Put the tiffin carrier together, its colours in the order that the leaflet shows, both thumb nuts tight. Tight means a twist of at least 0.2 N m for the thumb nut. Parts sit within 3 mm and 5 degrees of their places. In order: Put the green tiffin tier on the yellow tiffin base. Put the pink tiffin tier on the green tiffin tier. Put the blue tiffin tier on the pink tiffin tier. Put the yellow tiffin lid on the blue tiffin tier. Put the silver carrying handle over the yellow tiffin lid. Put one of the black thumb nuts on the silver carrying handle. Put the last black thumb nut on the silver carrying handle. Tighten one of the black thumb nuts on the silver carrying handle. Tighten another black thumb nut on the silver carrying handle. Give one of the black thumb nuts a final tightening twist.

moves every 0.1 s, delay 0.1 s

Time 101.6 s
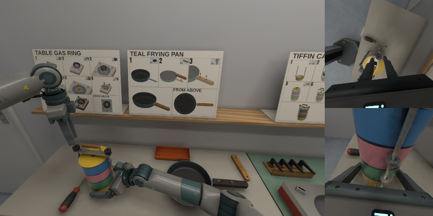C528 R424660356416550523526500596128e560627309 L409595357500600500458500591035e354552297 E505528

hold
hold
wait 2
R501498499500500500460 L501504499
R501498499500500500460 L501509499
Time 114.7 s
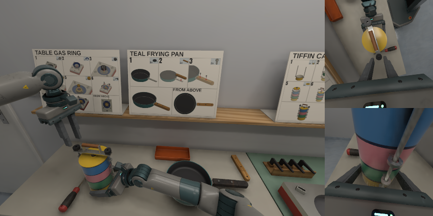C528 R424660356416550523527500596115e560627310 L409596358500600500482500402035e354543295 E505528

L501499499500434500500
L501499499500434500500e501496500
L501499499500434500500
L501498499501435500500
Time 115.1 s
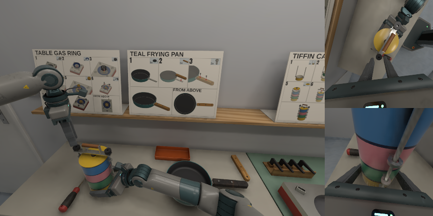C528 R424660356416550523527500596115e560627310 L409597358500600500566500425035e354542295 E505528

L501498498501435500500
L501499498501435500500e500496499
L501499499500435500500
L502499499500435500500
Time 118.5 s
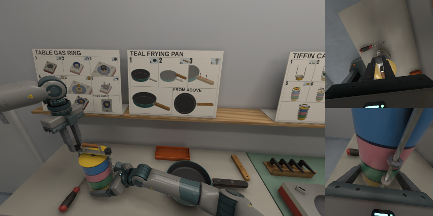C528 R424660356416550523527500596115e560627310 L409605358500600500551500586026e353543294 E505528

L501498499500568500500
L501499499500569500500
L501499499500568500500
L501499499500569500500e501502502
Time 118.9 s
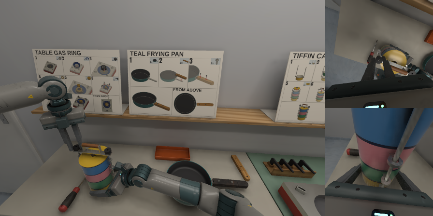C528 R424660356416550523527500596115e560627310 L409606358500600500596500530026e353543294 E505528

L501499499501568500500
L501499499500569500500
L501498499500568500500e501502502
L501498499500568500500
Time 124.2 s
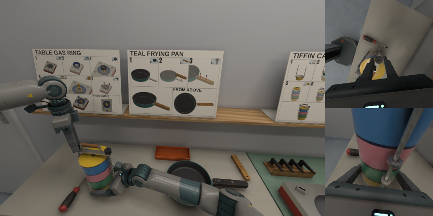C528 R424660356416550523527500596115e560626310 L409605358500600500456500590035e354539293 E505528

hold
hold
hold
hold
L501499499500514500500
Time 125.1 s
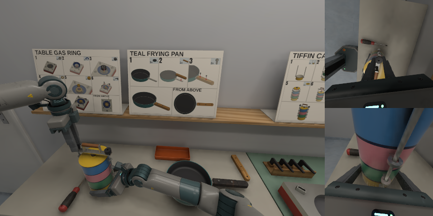C528 R424660356416550523527500596115e560627310 L409605358500600500489500599025e353540294 E505528

L501499499500566500500
L501499499500566500500
L501499499500566500500e500503501
L501499499501565500500
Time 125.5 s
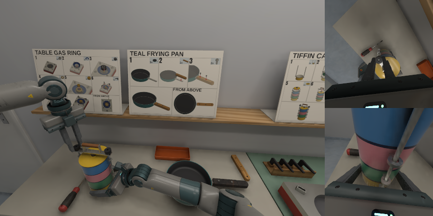C528 R424660356416550523527500596115e560627310 L409606358500600500571500570025e353541294 E505528

L501499499501565500500
L501499499500565500500e500502501
L501499499500566500500
L501499499500566500500
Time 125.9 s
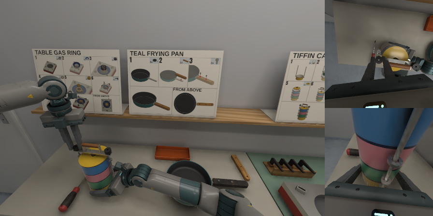C528 R424660356416550523527500596115e560627310 L409606358500600500600500498025e353542294 E505528

L501499499500566500500
L501499499500565500500e501502502
L501499499500565500500
L501499499500566500500
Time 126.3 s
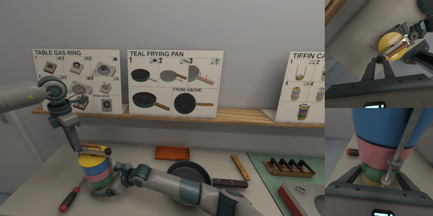C528 R424660356416550523527500596115e560627310 L409606358500600500568500426025e353543294 E505528

L501499499500566500500
L501499499500566500500e501502502
L501499499500565500500
L501499499500565500500
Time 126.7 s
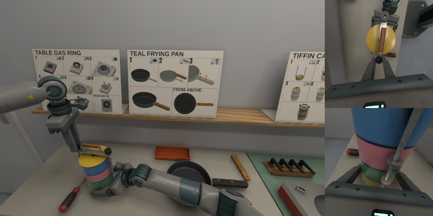C528 R424660356416550523527500596115e560627310 L409606358500600500493500400025e353544294 E505528

L501499499500565500500e501502502
L501499499500552500500
L501499499500530500500
hold
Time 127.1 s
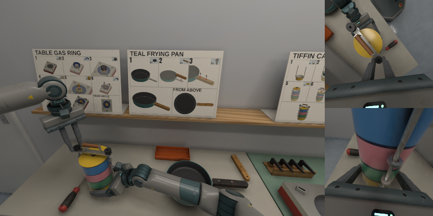C528 R424660356416550523527500596115e560627310 L409606358500600500433500426025e353545294 E505528

hold
hold
L501499499500500500515
L501499499500500500510
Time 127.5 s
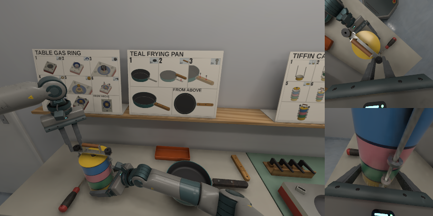C528 R424660356416550523527500596115e560627310 L409606358500600500426500432025e353545294 E505528

hold
hold
L501496499
L501487499
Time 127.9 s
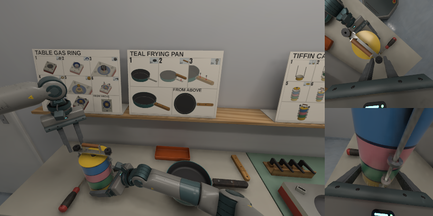C528 R424660356416550523527500596115e560627310 L409606358500600500426500432035e353545294 E505528

L501478499500495500500
L501474498500476500500
L501477498500455500500e503488501
L501486499500440501500
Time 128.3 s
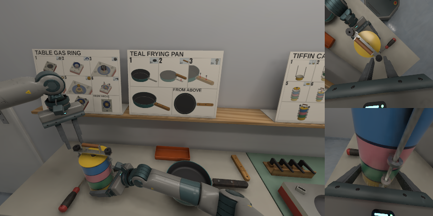C528 R424660356416550523527500596115e560627310 L409600358500600500432500426035e353543294 E505528

L501493499500435500500
L501497499500435500500
L501498499500435500500
L501499498500435500500e501495500
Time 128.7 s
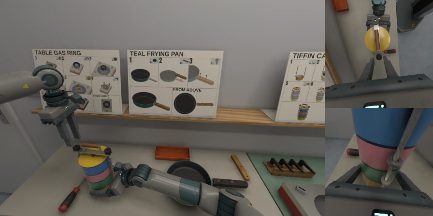C528 R424660356416550523527500596115e560627310 L409597358500600500501500400035e354540294 E505528

L501499498500434500500
L501499499501434500500
L501499499501434500500
L501499499500434500500e502495501
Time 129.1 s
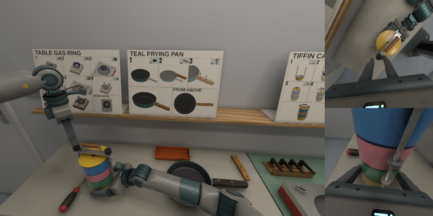C528 R424660356416550523527500596115e560627310 L409597358500600500580500439035e354539294 E505528

L501498499500435500500
L501498499500435500500
L501499499500435500500
L501499498500434500500
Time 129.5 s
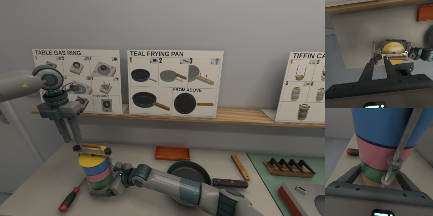C528 R424660356416550523527500596115e560627310 L409597358500600500599500515035e354538293 E505528

L501499498500434500500e502495501
L501499498500434500500
L502498499500435500500
L501498499500435500500
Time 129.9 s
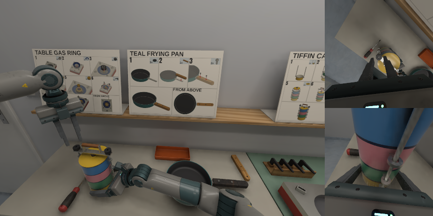C528 R424660356416550523527500596115e560627310 L409597358500600500565500576035e354537293 E505528

L501499499500434500500e502495501
L501499499500434500500
L501500498500439500500
L501506499500459500500
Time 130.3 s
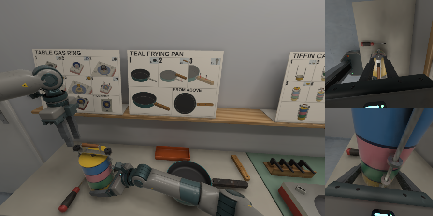C528 R424660356416550523526500596115e560627310 L409597358500600500480500598035e354535293 E505528

L501513499
L501520499
L501521498
L501517498
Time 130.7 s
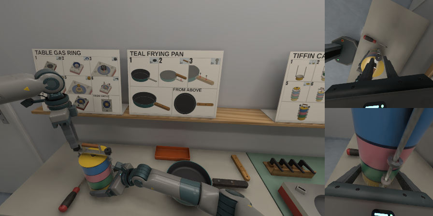C528 R424660356416550523526500596115e560627310 L409602358500600500456500590035e354537293 E505528

L501509499
L501503499
hold
hold
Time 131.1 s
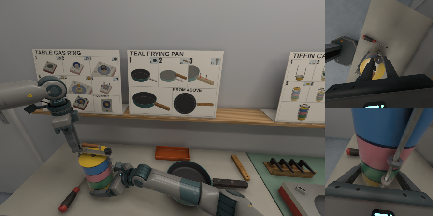C528 R424660356416550523526500596115e560627310 L409606358500600500456500590035e354538293 E505528

L501499498500500500465
hold
hold
L501499499
hold
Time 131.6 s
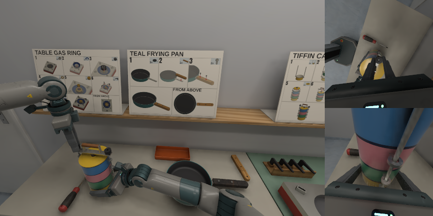C528 R424660356416550523527500596115e560627310 L409606358500600500456500590026e353538293 E505528

L501499499500514501500e502497502
L501499499500535501500
L501499499500554501500
L501499499500563500500
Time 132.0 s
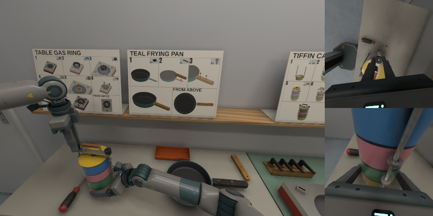C528 R424659356416549523527500596115e560627310 L409606358500600500479500598026e354538293 E505528

L501499499500565500500e500502501
L501499499500566500500
L501499499500566500500
L501499499500566500500
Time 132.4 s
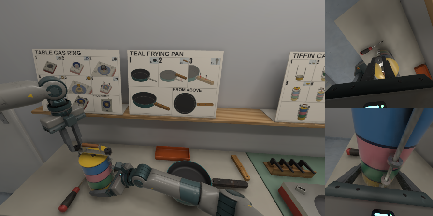C528 R424660356416549523527500596115e560627310 L409606358500600500555500583026e354539293 E505528

L501499499500565500500e501502502
L501499499500565500500
L501499499500565500500
L501499499500566500500
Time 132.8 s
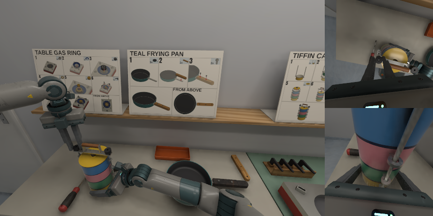C528 R424659356416549523527500596115e560627310 L409606358500600500598500518026e353540293 E505528

L501499499500566500500e501501502
L501499499500566500500
L501499499500565500500
L501499499500565500500
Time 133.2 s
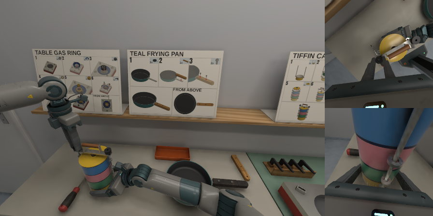C528 R424660356416549523527500596115e560627310 L409606358500600500581500441026e353541294 E505528

L501499499500566500500
L501499499500566500500e501502502
L501499499500566500500
L501499499500565500500
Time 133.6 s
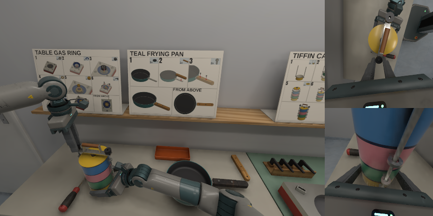C528 R424660356416550523527500596115e560627310 L409606358500600500514500401026e353543294 E505528

L501499499500566500500
L501499499500565500500e501502502
L501499499500552500500
L501499499500530500500
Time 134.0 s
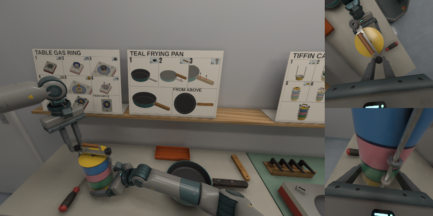C528 R424660356416550523527500596115e560627310 L409606358500600500433500426026e353543294 E505528

hold
hold
hold
L501499499501500500515
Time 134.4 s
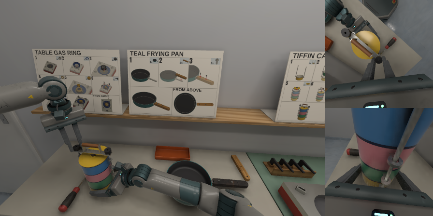C528 R424660356416550523527500596115e560627310 L409606358500600500426500433026e353543294 E505528

L501499499501500500509
hold
hold
hold
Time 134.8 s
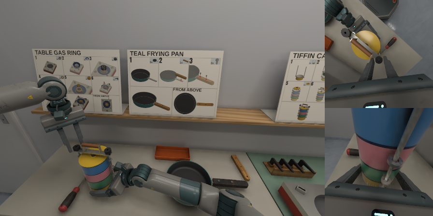C528 R424660356416550523527500596115e560627310 L409606358500600500426500433035e353544294 E505528

L501492499
L501482499
L501475499500486500500
L502474498500464500500e504489503
L502481499500445500500e504490503
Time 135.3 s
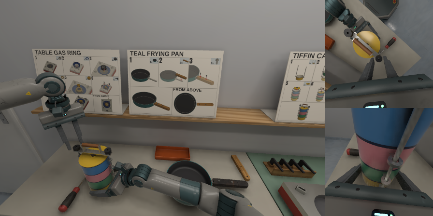C528 R424660356416550523527500596115e560627310 L409600358500600501432501426035e353541294 E505528

L501489499500437500500e503492502
L501496499500435500500e502495501
L500499499500435500500e501495500
L501499499500434500500
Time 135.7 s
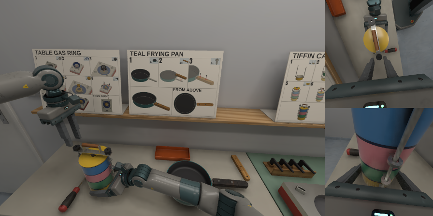C528 R424660356416549523527500596115e560627310 L409597358500600500492500400035e354539294 E505528

L501498498500434500500
L501499498500434500500
L501499498500435500500e501496500
L501499499500435500500
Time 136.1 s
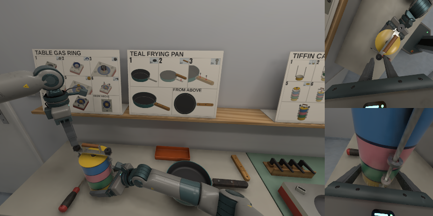C528 R424660356416550523527500596115e560627310 L409597358500600500573500432035e354538294 E505528

L501498499501434500500
L501499499501434500500
L501499499501434500500e501496500
L501499499500435500500
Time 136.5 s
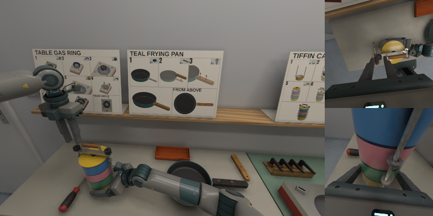C528 R424660356416549523527500596115e560627310 L409597358500600500600500496035e354537293 E505528

L501498498500435500500
L501498498500434500500e502495501
L501499498500434500500
L501499499500434500500
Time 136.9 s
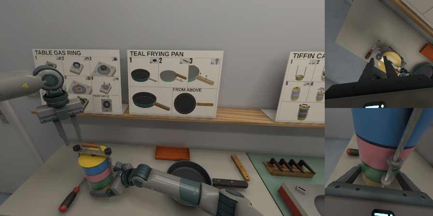C528 R424660356416550523527500596115e560627310 L409597358500600500572500569035e354535293 E505528

L501499499500435500500e502495501
L501499499500435500500
L501499499500435500500
L501502499500448500500
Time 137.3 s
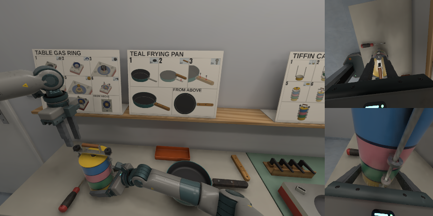C528 R424660356416549523527500596115e560627310 L409597358500600500490500600035e354533293 E505528

L501510499500470500500
L501517499
L501521499
L501519498e500503501
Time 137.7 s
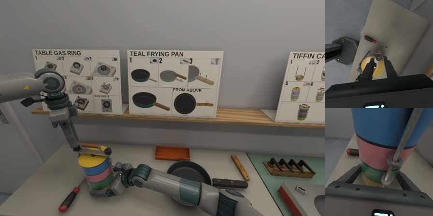C528 R424660356416550523527500596115e560627310 L409601358500600500455500589035e354535293 E505528

L501513498e500502501
hold
L501501499
hold
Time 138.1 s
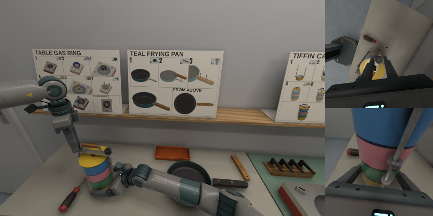C528 R424660356416550523527500596115e560627310 L409606358500600500455500590035e354536293 E505528

hold
hold
L501499499500499500465
hold
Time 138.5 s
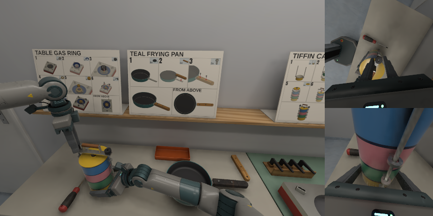C528 R424660356416550523527500596115e560627310 L409606358500600500455500589025e354536293 E505528

hold
hold
L501499499500505500500
L501498499500525500500
L501498499500546500500
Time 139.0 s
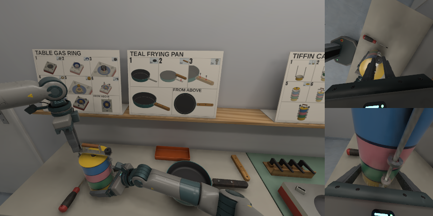C528 R424660356416549523527500596115e560627310 L409606358500600500456500590025e354536293 E505528

L501498499500560500500
L501498499500564500500e501502502
L501498499501565500500
L501498499501566500500
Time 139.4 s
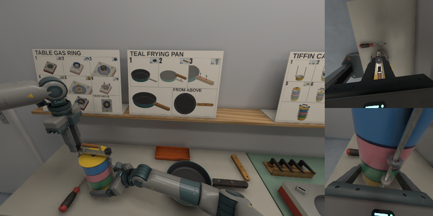C528 R424660356416549523527500596115e560627310 L409606358500600500527500596025e354537293 E505528

L501498499501566500500
L501498499500566500500e501501502
L501498499500565500500
L501498499501565500500
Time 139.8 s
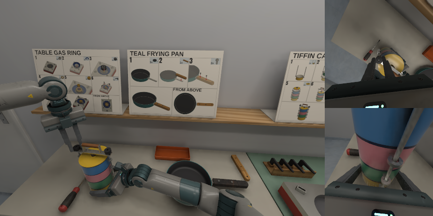C528 R424660356416549523527500596115e560627310 L409606358500600500583500555025e354538293 E505528

L501499499501566500500
L501499499500566500500e500502501
L501498499500566500500
L501498499500565500500
